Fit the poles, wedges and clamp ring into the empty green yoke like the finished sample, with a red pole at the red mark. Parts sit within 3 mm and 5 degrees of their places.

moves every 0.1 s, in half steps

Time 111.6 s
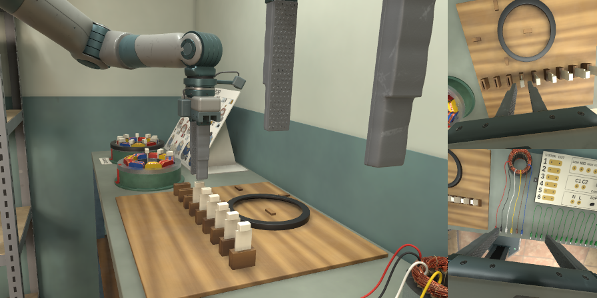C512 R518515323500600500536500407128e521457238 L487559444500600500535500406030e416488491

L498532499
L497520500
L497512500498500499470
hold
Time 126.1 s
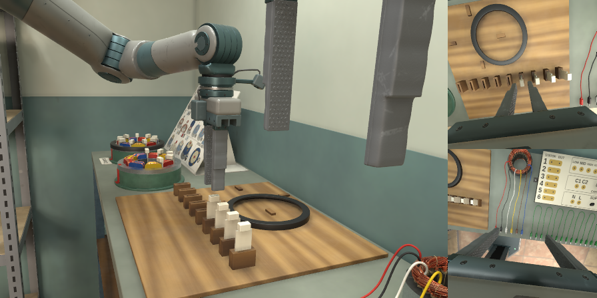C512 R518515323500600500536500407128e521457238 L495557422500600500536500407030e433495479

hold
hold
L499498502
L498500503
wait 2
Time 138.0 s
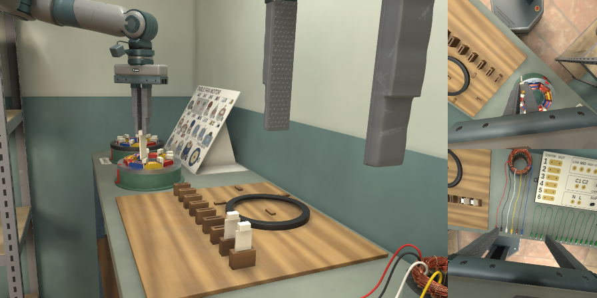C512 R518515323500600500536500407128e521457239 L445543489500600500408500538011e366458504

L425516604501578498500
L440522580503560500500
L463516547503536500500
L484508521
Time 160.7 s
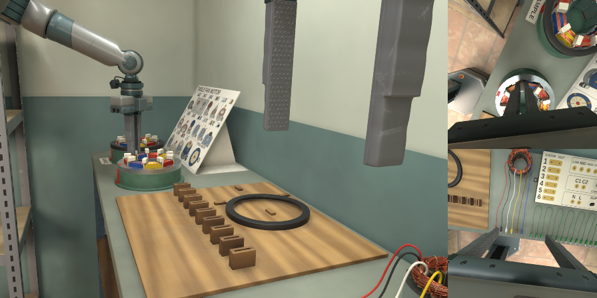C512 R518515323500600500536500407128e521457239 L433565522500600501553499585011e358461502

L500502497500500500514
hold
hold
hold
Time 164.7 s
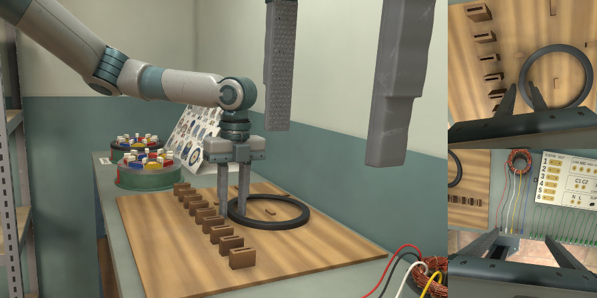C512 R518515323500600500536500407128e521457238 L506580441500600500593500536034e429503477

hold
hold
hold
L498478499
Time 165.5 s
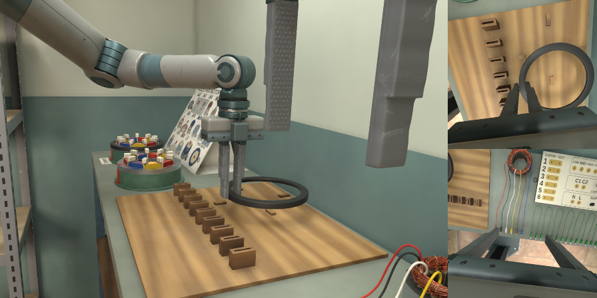C512 R518515323500600500536500407128e521457238 L504567443500600500593500536018e428499480

L444426543e452458549
L442438546e447462545
L444450543
L458466531
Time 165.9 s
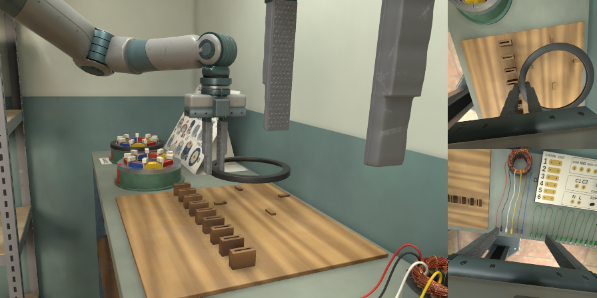C512 R518515323500600500536500407128e521457238 L494557451500600500593500536018e419492489

L475482516
hold
hold
hold
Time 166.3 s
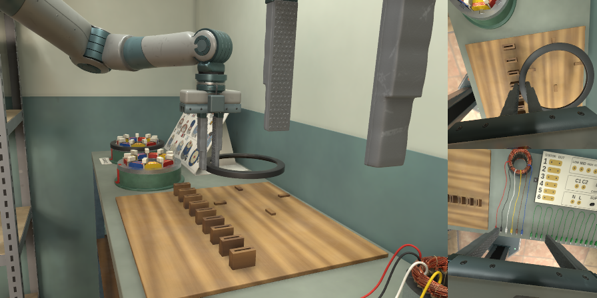C512 R518515323500600500536500407128e521457238 L492556452499600500593501536018e416490490

L478496516
L453494534500498497500
L425494558
L406494572500496497500
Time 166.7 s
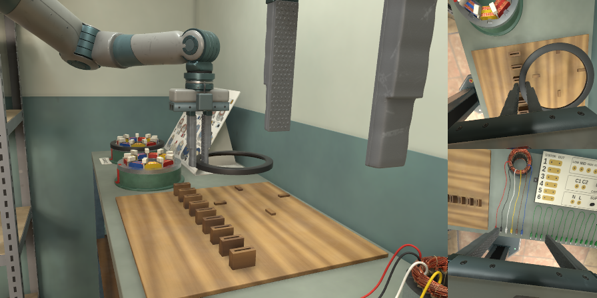C512 R518515323500600500536500407128e521457238 L484556459500600500593500537018e408488494

L398494580500494500500
L395494580
L396494579500494500500
L396494579500494500500
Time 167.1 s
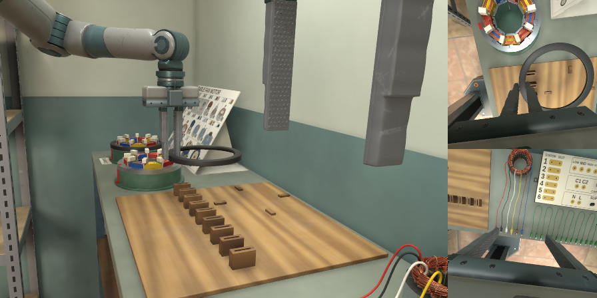C512 R518515323500600500536500407128e521457238 L466555473500600499592500540018e388480500

L396498579500494500500
L395502580500494500500
L396506579502494501500
L396508579503494500500
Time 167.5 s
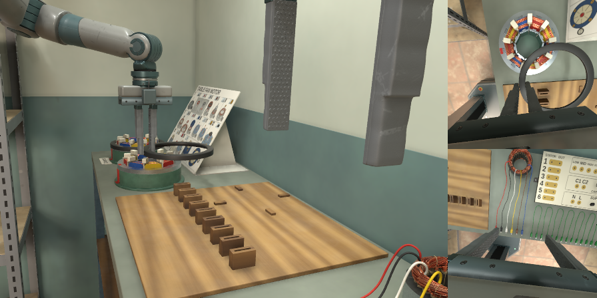C512 R518515323500600500536500407128e521457238 L448556487500600499590501543018e369468502

L396508579503494500500
L397508577501494498500
L409504569
L427502555500496500500
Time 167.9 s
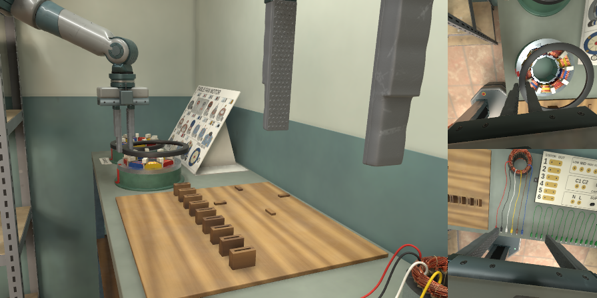C512 R518515323500600500536500407128e521457238 L431558500500600499589500546018e355455501

L457500533
hold
hold
L498496499
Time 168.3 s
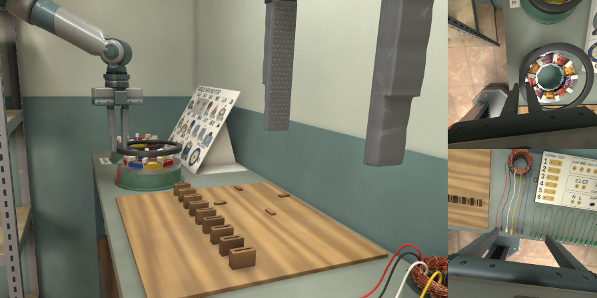C512 R518515323500600500536500407128e521457239 L427559503499600499589501547018e352451501

hold
hold
hold
L500496497
L499496494
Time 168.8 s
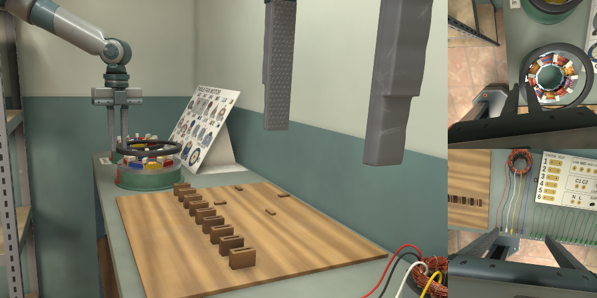C512 R518515323500600500536500407128e521457239 L427559503499600499589501547018e352451501

hold
hold
hold
L500502497501500498500
L500508497
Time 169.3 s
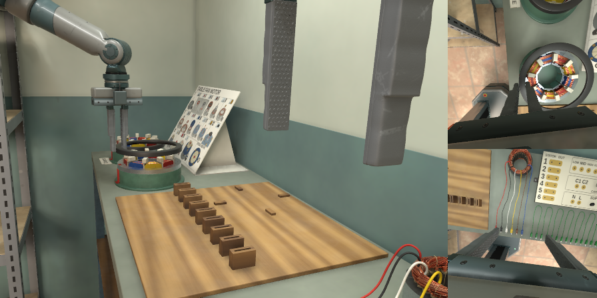C512 R518515323500600500536500407128e521457239 L427559503500600499589501546018e352451501

L500514497502500501500
L500516497498500506500
L500518497495500509500
L501518498494500511500
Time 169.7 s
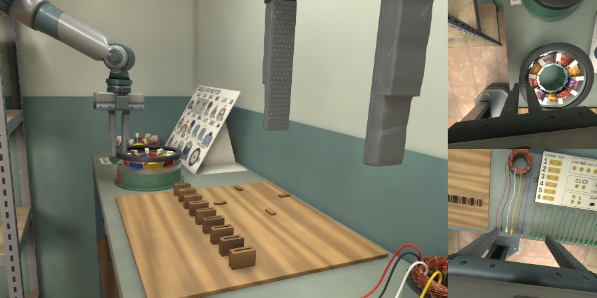C512 R518515323500600500536500407128e521457239 L427562502495600497588505546018e354455501

L500514500495502509500
L500510497497502508500
hold
hold
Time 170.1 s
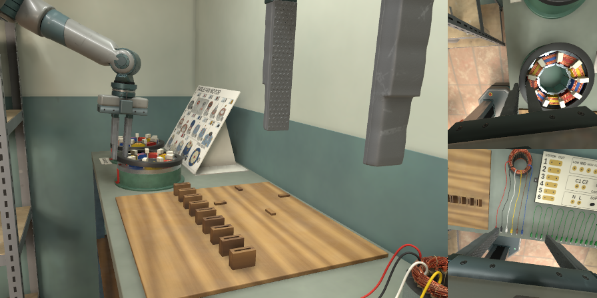C512 R518515323500600500536500407128e521457239 L427565503491600495588510546018e357459502

hold
L498498496499500502510
L497498498499500502507
hold
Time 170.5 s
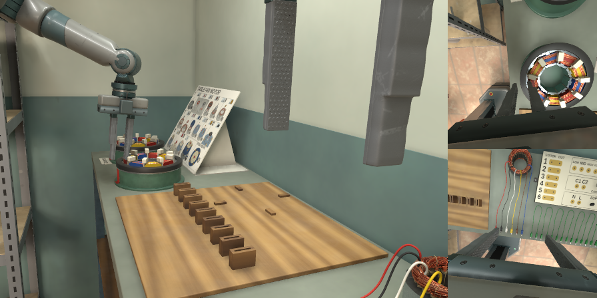C512 R518515323500600500536500407128e521457239 L427565502491599495588511546025e357459502

hold
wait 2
L500492497
L500468497
L501438496501500498540
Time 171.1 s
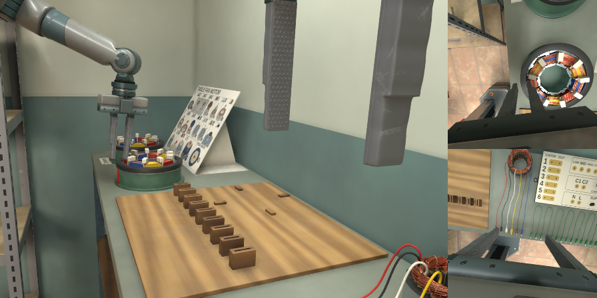C512 R518515323500600500536500407128e521457239 L427563502490599495588511546025e357459502

L509404489502500497540
L516380477504500495540
L525360464505500491534
L530352458506500489500
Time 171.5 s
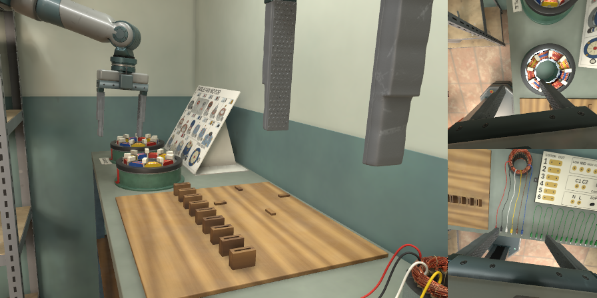C512 R518515323500600500536500407128e521457239 L429545500493600497589507546100e353450501

L533366457504500488500
L531392460505500491500
L519434472502500494500
hold
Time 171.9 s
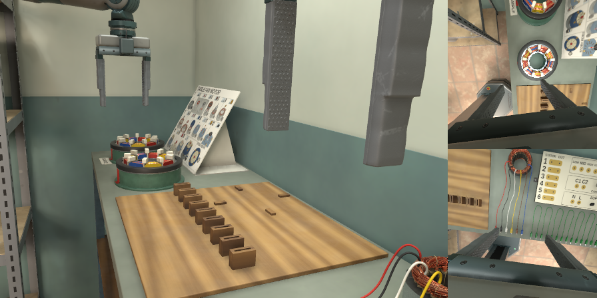C512 R518515323500600500536500407128e521457239 L434526494499600500589501546100e351446501

L502492494
hold
hold
hold
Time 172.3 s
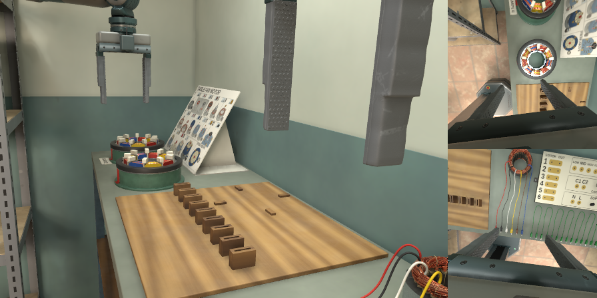C512 R518515323500600500536500407128e521457239 L435524493500600500589500546100e351446501

hold
hold
hold
hold
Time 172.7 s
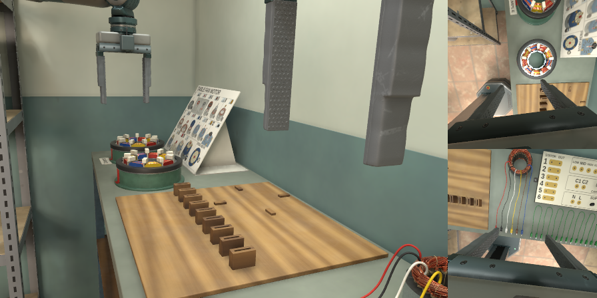C512 R518515323500600500536500407128e521457239 L435524493500600500589500546100e351446501

hold
hold
hold
hold
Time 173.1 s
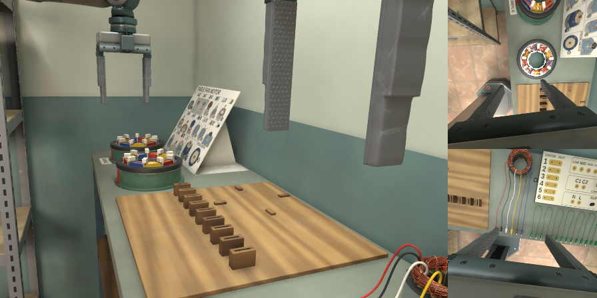C512 R518515323500600500536500407128e521457239 L435524493500600500589500546100e351446501

done
